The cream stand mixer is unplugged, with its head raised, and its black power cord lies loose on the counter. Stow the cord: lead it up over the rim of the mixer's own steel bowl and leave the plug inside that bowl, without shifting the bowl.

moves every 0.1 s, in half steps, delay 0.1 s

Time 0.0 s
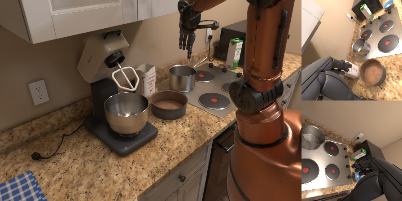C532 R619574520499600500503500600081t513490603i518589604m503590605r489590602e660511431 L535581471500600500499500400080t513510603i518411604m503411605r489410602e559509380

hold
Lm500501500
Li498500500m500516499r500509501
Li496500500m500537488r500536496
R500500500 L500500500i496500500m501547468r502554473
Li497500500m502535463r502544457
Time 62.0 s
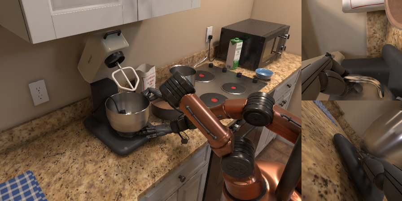C532 R503688465458591504410458509025t547587563i522620581m503629586r485621582e594616423 L489655495422559481552546428000t511450593i519481592m505455558r491464546e521596422

R504500499 L497500497
R503500500 L496500495
Rm501501499
hold
Rm500501499 Li503512488
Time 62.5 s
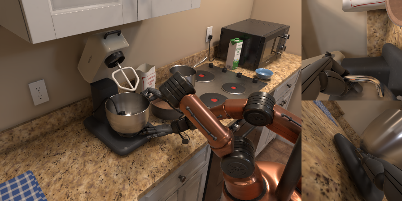C532 R504689465458591504410458509025t547587563i522620581m505629585r485621582e595616423 L488655494422559481552546428000t511450593i519481592m505455558r491464546e522596422

R500500500m499501499
hold
Rm499502498
Rm498502497
Rm498501498
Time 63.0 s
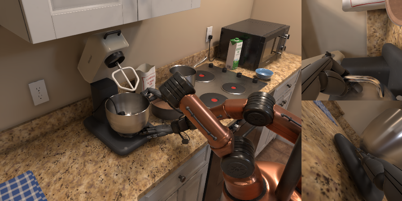C532 R504689465458591505410458509025t547587563i522620581m505630585r485621582e595616423 L488655494422559481552546428000t511450593i519481592m505455558r491464546e522596422

Rm498501499
Rm499502497 Le480518496
Rm500501498 Le460538490
Le450552488
Le450562488
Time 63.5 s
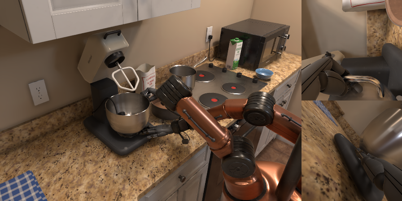C532 R504689465458591505410458509025t547587563i522620581m503628587r485621582e595615423 L488655494422559481552546428000t511450593i519482592m505455558r491464546e515603420

Le451568490
Rm500502496 Le454574493
Le456578496
Rm500503495 Li503511489e460582497
Le466584501
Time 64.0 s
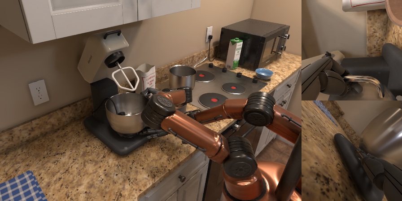C532 R504689465458591505410458509024t547587563i522620581m504627588r485621582e595616423 L488655494422559481552546428000t511450593i519482591m505455558r491464546e503622418

Rm499503495 Le473586505
Rm499503494 L499502498e481580509
Rm499503494 Le490552506
Rm499504493
Rm499504492
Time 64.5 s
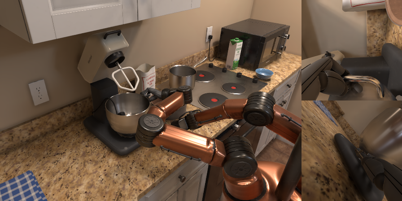C532 R504689465458591505410458509024t547587563i522620581m504628587r485621582e594616423 L488655494422559481552546428000t511450593i519482591m505455558r491464546e499638419

Rm499505491
Rm499505490
Rm499503493
Rm499503495
Rm499503497
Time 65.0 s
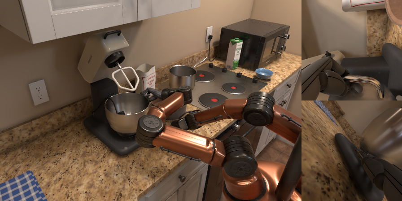C532 R504689465458591504410458509025t547587563i522620581m504630581r485621582e594616423 L488655494422559481552546428000t511450593i519482591m505455558r491463546e499638419

hold
Rm498502498
Rm498502498 Li502511490
Rm498502499
Li503512488
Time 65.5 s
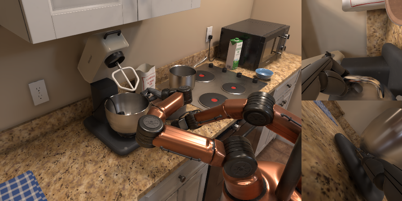C532 R504689465458591505410458509025t547587563i522620581m504630583r485621582e594616423 L488655494422559481552546428000t511450593i518480593m505455558r491463546e499638419

Li503514486
Rm499502499
hold
hold
Rm499501498
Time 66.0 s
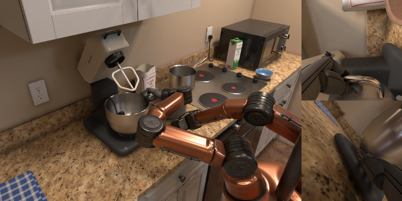C532 R504689465458591505410458509026t547587563i522620581m503630585r485621582e594616423 L488655494422559481552546428000t511450593i519481593m505455558r491463546e499638419

Rm499500499
Rm500501498 Li503513487
hold
hold
Rm500501499
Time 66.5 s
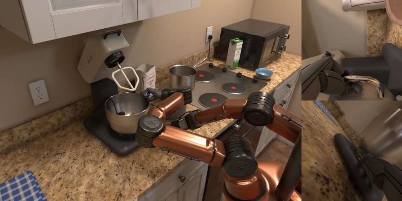C532 R504689465458591505410458509025t547587563i522620581m503629585r485621582e595616423 L488655494422559481552546428000t511450593i519481592m505455558r491463546e499638419

hold
hold
hold
Li503512488
hold
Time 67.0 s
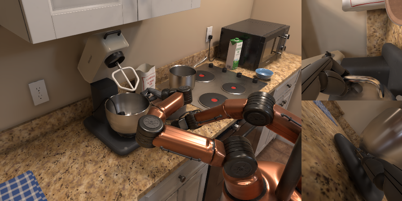C532 R504689465458591505410458509025t547587563i522620581m503629585r485621582e595616423 L488655494422559481552546428000t511450593i519481592m505455558r491463546e499638419

Rm500500499
Rm501500500
hold
Rm500501499
Rm500500501
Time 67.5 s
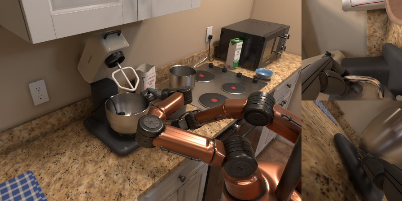C532 R504689465458591505410458509025t547587563i522620581m504629585r485621582e595616423 L488655494422559481552546428000t511450593i519481592m505455558r491463546e499638419

hold
hold
Rm500499501
Rm500498502
Li503511489
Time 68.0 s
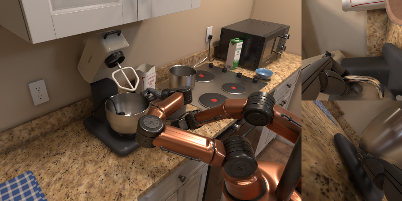C532 R504689465458591505410458509024t547587563i522620581m504627588r485621582e595616423 L488655494422559481552546428000t511450593i519482591m505455558r491463546e499638419

Rm500501498
Rm500501499
Rm500502497
hold
Rm499502497
